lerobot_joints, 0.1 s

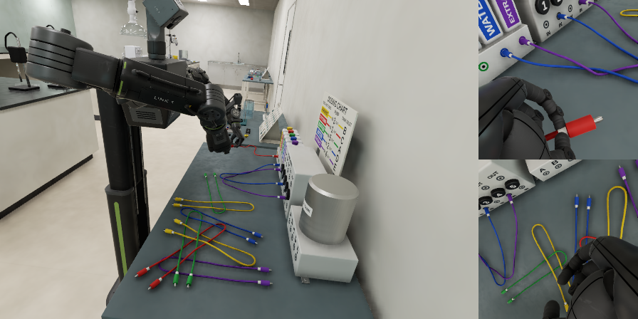R joints 25 110 -33 129 139 -57 73, 328 -253 364, -24 92 -32, 43 -19 -88, 11, tips 14 23 91, 15 56 92, 5 37 62, -8 34 55, -18 33 50. L joints 25 86 -66 93 139 -39 -54, 345 390 86, -31 -34 -89, -86 50 10, 0, tips 16 -31 90, 19 -45 92, 5 -38 53, -9 -36 47, -18 -35 43. Torso joints 872. Base. Camera 405 -978 628, -1 91 -41, 99 6 9
{"right_j1.pos": 25.3, "right_j2.pos": 110.5, "right_j3.pos": -32.7, "right_j4.pos": 128.8, "right_j5.pos": 139.1, "right_j6.pos": -57.1, "right_j7.pos": 73.1, "right_grip.pos": 13, "right_thumb_x.pos": 14.5, "right_thumb_y.pos": 23.1, "right_thumb_z.pos": 90.5, "right_index_x.pos": 14.6, "right_index_y.pos": 56.2, "right_index_z.pos": 91.6, "right_middle_x.pos": 5.1, "right_middle_y.pos": 36.7, "right_middle_z.pos": 62.4, "right_ring_x.pos": -8.2, "right_ring_y.pos": 33.7, "right_ring_z.pos": 55.4, "right_little_x.pos": -18.1, "right_little_y.pos": 33.3, "right_little_z.pos": 49.8, "left_j1.pos": 24.6, "left_j2.pos": 85.7, "left_j3.pos": -66.3, "left_j4.pos": 92.8, "left_j5.pos": 139.3, "left_j6.pos": -38.9, "left_j7.pos": -54.1, "left_grip.pos": 0, "left_thumb_x.pos": 15.8, "left_thumb_y.pos": -31.2, "left_thumb_z.pos": 90.4, "left_index_x.pos": 18.7, "left_index_y.pos": -44.8, "left_index_z.pos": 92.0, "left_middle_x.pos": 5.4, "left_middle_y.pos": -37.7, "left_middle_z.pos": 52.6, "left_ring_x.pos": -8.6, "left_ring_y.pos": -35.9, "left_ring_z.pos": 47.1, "left_little_x.pos": -18.3, "left_little_y.pos": -34.9, "left_little_z.pos": 42.6, "t1.pos": 872.4, "forward.pos": 0.0, "left.pos": 0.0, "turn_left.pos": 0.0}

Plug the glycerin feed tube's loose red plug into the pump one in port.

{"right_j1.pos": 25.4, "right_j2.pos": 110.5, "right_j3.pos": -32.7, "right_j4.pos": 128.8, "right_j5.pos": 139.1, "right_j6.pos": -57.1, "right_j7.pos": 73.1, "right_grip.pos": 13, "right_thumb_x.pos": 14.9, "right_thumb_y.pos": 22.7, "right_thumb_z.pos": 90.4, "right_index_x.pos": 14.6, "right_index_y.pos": 55.4, "right_index_z.pos": 91.9, "right_middle_x.pos": 4.6, "right_middle_y.pos": 36.9, "right_middle_z.pos": 62.2, "right_ring_x.pos": -8.8, "right_ring_y.pos": 33.8, "right_ring_z.pos": 55.3, "right_little_x.pos": -17.8, "right_little_y.pos": 33.3, "right_little_z.pos": 50.6, "left_j1.pos": 26.9, "left_j2.pos": 86.1, "left_j3.pos": -67.6, "left_j4.pos": 100.4, "left_j5.pos": 125.3, "left_j6.pos": -29.4, "left_j7.pos": -28.3, "left_grip.pos": 1, "left_thumb_x.pos": 16.6, "left_thumb_y.pos": -42.7, "left_thumb_z.pos": 83.9, "left_index_x.pos": 18.2, "left_index_y.pos": -33.3, "left_index_z.pos": 84.6, "left_middle_x.pos": 5.4, "left_middle_y.pos": -37.7, "left_middle_z.pos": 52.6, "left_ring_x.pos": -8.7, "left_ring_y.pos": -36.1, "left_ring_z.pos": 47.0, "left_little_x.pos": -17.9, "left_little_y.pos": -34.9, "left_little_z.pos": 42.6, "t1.pos": 872.4, "forward.pos": 0.2, "left.pos": 0.0, "turn_left.pos": 0.0}
